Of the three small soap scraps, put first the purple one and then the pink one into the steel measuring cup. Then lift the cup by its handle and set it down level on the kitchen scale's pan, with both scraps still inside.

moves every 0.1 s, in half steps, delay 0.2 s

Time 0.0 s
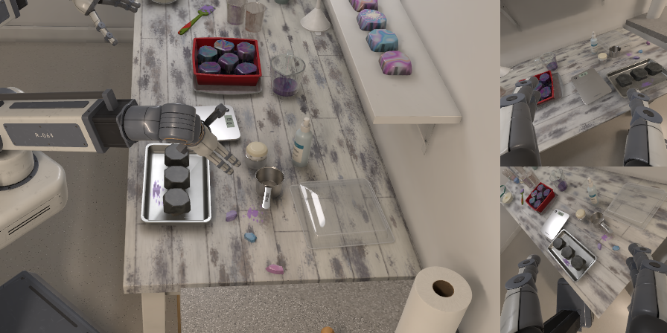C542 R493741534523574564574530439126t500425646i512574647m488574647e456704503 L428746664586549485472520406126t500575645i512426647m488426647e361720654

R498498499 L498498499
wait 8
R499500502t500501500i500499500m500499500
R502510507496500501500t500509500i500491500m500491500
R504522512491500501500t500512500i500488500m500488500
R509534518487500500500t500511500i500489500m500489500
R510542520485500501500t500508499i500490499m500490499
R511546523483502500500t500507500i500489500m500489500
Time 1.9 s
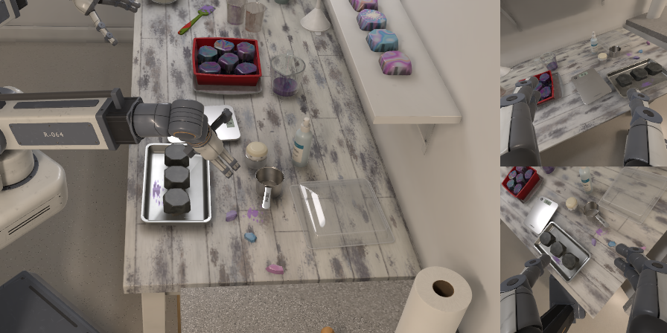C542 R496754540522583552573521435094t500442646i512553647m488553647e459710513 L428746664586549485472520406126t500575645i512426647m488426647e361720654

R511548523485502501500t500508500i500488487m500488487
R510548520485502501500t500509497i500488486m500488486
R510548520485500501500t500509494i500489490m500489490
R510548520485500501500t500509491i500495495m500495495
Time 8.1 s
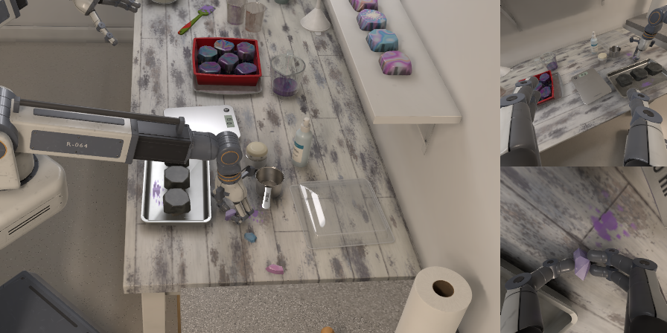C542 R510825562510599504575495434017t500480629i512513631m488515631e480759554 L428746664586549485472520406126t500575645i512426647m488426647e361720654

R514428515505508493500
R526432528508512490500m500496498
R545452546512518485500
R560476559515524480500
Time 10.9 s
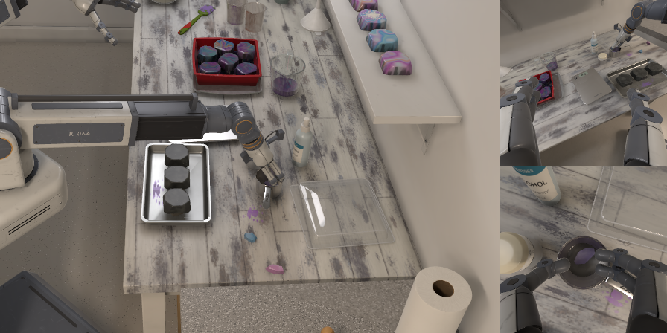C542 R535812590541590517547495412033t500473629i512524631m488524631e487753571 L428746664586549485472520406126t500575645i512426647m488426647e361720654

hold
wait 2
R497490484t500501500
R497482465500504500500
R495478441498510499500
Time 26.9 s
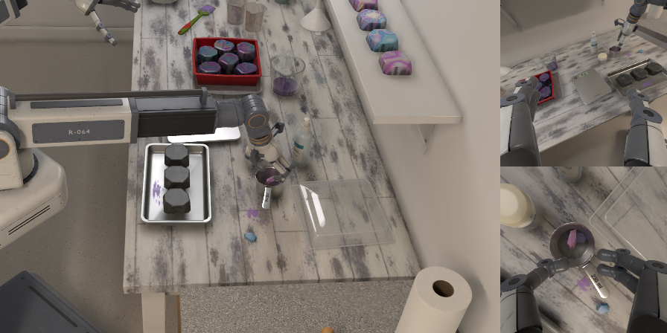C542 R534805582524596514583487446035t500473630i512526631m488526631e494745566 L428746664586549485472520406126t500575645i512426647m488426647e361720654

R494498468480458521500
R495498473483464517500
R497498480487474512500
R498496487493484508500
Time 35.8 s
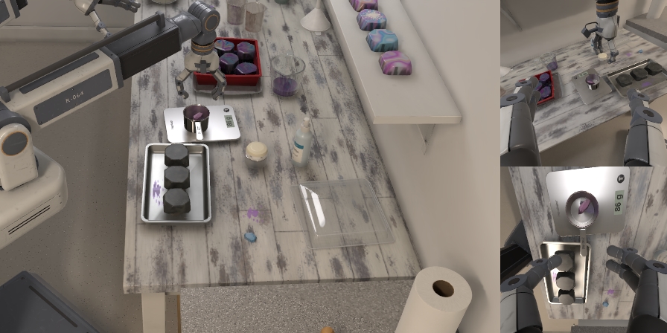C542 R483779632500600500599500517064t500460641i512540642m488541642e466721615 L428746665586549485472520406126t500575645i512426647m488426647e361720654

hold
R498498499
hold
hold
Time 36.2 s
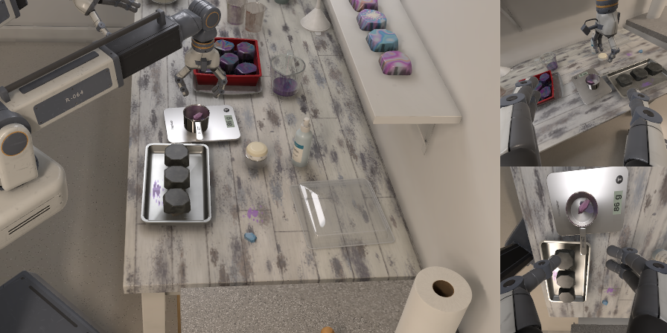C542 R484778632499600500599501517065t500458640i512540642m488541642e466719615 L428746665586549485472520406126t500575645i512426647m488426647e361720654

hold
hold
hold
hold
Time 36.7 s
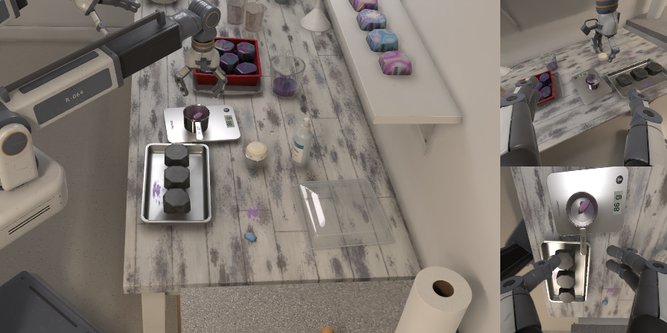C542 R484778632499600500599501517065t500458640i512540642m488541642e466719615 L428746665586549485472520406126t500575645i512426647m488426647e361720654

done
